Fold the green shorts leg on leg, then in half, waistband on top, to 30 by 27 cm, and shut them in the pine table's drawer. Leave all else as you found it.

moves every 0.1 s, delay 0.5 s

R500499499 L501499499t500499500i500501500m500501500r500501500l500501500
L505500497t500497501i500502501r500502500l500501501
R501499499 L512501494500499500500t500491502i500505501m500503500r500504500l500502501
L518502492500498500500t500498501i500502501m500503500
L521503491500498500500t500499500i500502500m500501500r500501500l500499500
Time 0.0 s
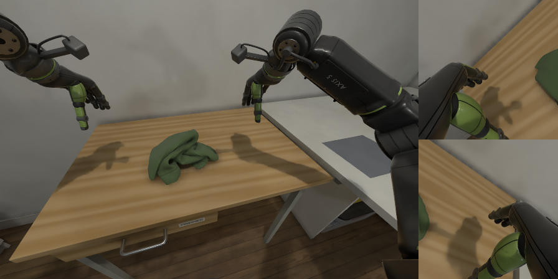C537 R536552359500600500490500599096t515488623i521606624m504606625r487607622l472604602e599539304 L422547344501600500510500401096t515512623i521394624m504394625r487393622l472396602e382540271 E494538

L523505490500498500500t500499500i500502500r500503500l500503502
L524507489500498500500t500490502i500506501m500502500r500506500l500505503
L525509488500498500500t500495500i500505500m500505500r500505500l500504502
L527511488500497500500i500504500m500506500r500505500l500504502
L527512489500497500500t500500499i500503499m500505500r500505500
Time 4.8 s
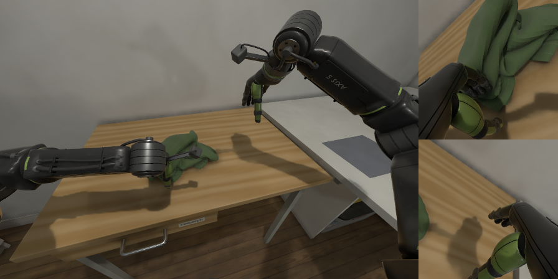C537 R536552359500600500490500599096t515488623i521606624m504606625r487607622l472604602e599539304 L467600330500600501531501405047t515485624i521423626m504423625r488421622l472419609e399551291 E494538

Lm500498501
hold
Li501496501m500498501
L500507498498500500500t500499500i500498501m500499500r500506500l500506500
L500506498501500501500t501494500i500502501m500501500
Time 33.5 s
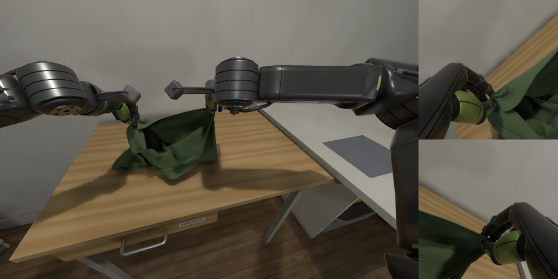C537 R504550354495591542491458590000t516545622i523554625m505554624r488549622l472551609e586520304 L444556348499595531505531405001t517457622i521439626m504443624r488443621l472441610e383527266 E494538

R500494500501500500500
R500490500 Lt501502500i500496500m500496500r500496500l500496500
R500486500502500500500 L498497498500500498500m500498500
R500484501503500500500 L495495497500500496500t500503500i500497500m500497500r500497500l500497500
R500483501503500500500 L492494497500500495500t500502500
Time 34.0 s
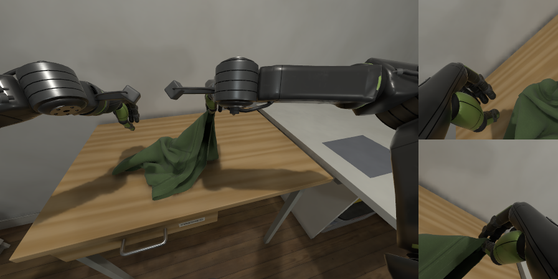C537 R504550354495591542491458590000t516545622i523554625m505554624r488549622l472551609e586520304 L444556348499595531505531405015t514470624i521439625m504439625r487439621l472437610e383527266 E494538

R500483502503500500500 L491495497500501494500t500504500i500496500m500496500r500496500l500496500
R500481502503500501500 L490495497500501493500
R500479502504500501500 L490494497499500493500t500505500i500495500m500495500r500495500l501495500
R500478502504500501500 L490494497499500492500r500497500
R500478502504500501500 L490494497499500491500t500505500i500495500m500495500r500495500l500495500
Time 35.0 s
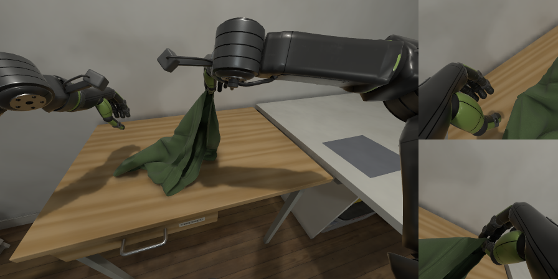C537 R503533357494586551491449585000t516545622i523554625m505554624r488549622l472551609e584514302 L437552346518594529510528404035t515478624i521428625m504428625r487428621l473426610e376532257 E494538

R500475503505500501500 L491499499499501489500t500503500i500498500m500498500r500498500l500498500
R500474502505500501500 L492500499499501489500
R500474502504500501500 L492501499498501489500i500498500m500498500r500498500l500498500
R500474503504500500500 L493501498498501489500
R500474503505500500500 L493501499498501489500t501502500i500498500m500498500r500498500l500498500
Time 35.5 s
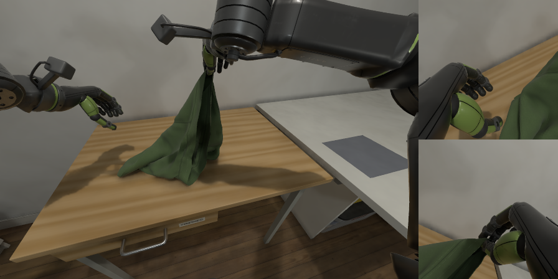C537 R502520359494582557491442581000t516545622i523554625m505554624r488549622l472551609e583511300 L432551346535590527514523404046t515484624i521422625m504423625r487422621l472420610e373537251 E494538

R500475502505500501500 L493501499499501490500
R501476502504500501500 L494501499499501490500t500502500i500498500m500498500r500498500l500498500
R501476502504500501500 L495502499499501490500
R500476502504500501500 L495503499498501490500t500502500m500498500r500498500
R500478502504500501500 L496503500498501491500
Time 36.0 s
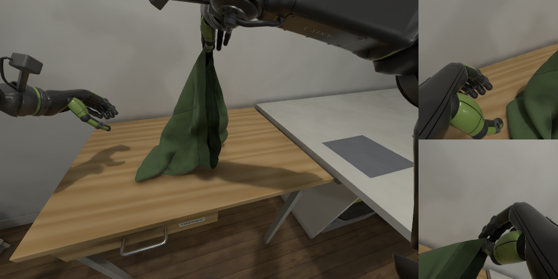C537 R502507362493577564491436576000t516545622i523554625m505554624r488549622l472551609e580507298 L428551345554581523517517403051t515486624i521420625m504420625r487420621l472417610e371542247 E494538

R500479502504500501500 L497504500499501491500t500502500i500499500r500498500l500499500
R501480501504500500500 L498504500499500491500
R501481501503500500500 L498503500499500492500i500498500m500499500l500499500
R500483501503500501500 L498503500499501493500t500501500
R501485501503500501500 L498503500499501494500t500501500m500499500r500499500l500499500
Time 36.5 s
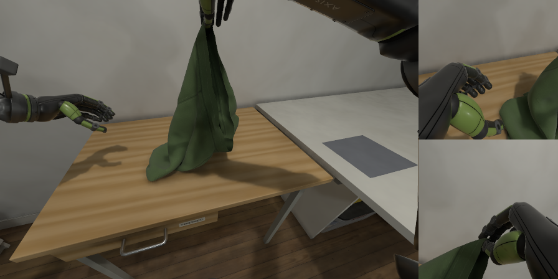C537 R501496364493573568492431572000t516545622i523554625m505554624r488549622l472551609e578504297 L425553345567572520517511402055t515488624i521418625m504418625r487418621l472415610e370545244 E494538

R501486501 L499503500499500495500m500499500
R501488500502500500500 L500503500500500495500
R501492499502500500500
hold
hold
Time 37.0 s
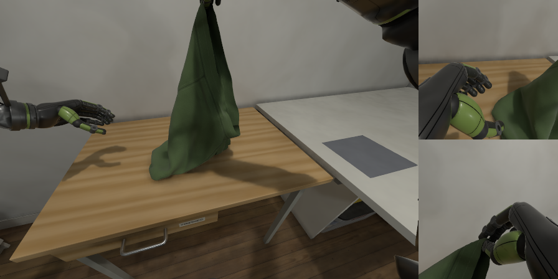C537 R501486365492568573493427568000t516545622i523554625m505554624r488549622l472551609e575502296 L424555346578560518517506402058t515490624i521416625m504417625r487416621l472414610e369548243 E494538

hold
hold
hold
L502498499
L503498499
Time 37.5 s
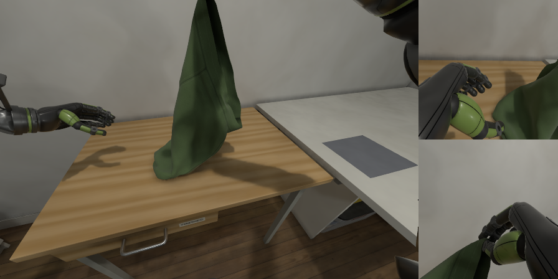C537 R500483366492567574493426566000t516545622i523554625m505554624r488549622l472551609e575501295 L424556346581557517518505402059t515490624i521416625m504416625r487415621l472413610e369549242 E494538

hold
hold
hold
hold
hold
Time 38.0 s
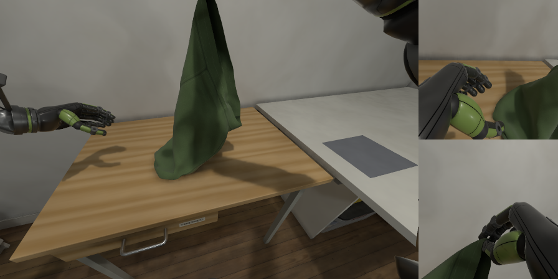C537 R501483366492567574493426566000t516545622i523554625m505554624r488549622l472551609e575501295 L424556346580557517518505402059t515490624i521416625m504416625r487415621l472413610e369549242 E494538

hold
hold
hold
hold
hold
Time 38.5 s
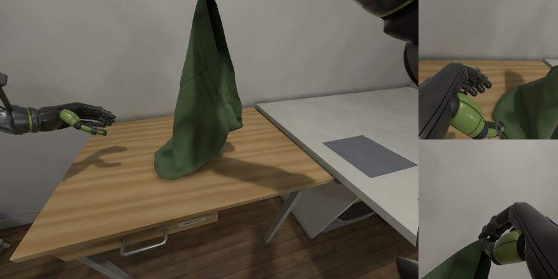C537 R501483366492567574493426566000t516545622i523554625m505554624r488549622l472551609e575501295 L424556346580557517518505402059t515490624i521416625m504416625r487415621l472413610e369549242 E494538

hold
hold
hold
hold
hold
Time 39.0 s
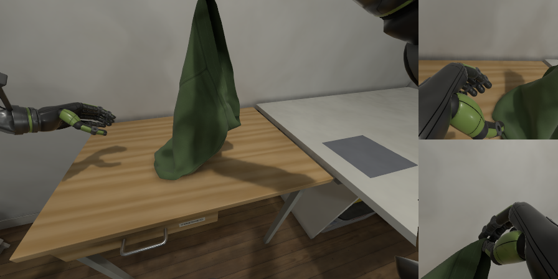C537 R501483366492567574493426566000t516545622i523554625m505554624r488549622l472551609e575501295 L424556346580557517518505402059t515490624i521416625m504416625r487415621l472413610e369549242 E494538

hold
hold
hold
hold
hold
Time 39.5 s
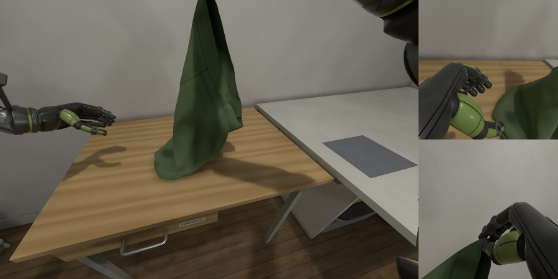C537 R501483366492567574493426566000t516545622i523554625m505554624r488549622l472551609e575501295 L424556346580557517518505402059t515490624i521416625m504416625r487415621l472413610e369549242 E494538

hold
hold
hold
hold
hold
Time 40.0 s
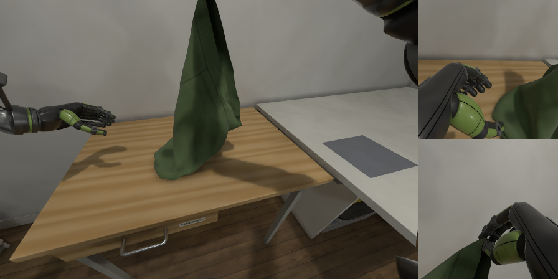C537 R501483366492567574493426566000t516545622i523554625m505554624r488549622l472551609e575501295 L424556346580557517518505402059t515490624i521416625m504416625r487415621l472413610e369549242 E494538

hold
hold
hold
hold
hold
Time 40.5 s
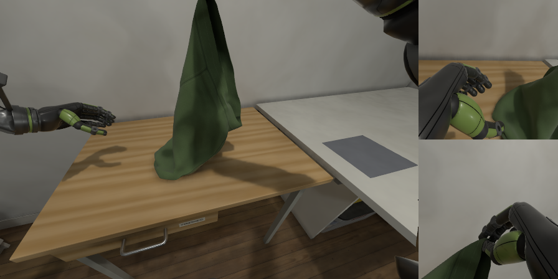C537 R501483366492567574493426566000t516545622i523554625m505554624r488549622l472551609e575501295 L424556346580557517518505402059t515490624i521416625m504416625r487415621l472413610e369549242 E494538

hold
hold
hold
hold
hold
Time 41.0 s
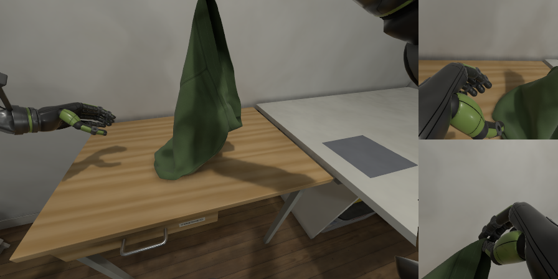C537 R501483366492567574493426566000t516545622i523554625m505554624r488549622l472551609e575501295 L424556346580557517518505402059t515490624i521416625m504416625r487415621l472413610e369549242 E494538

hold
hold
hold
hold
hold
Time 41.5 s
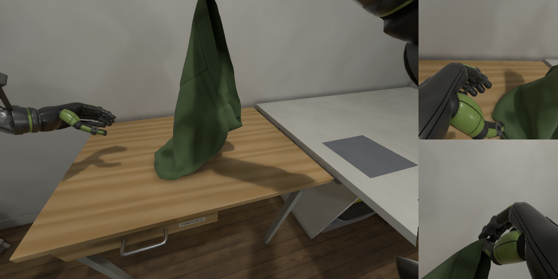C537 R501483366492567574493426566000t516545622i523554625m505554624r488549622l472551609e575501295 L424556346580557517518505402059t515490624i521416625m504416625r487415621l472413610e369549242 E494538

hold
hold
hold
hold
hold
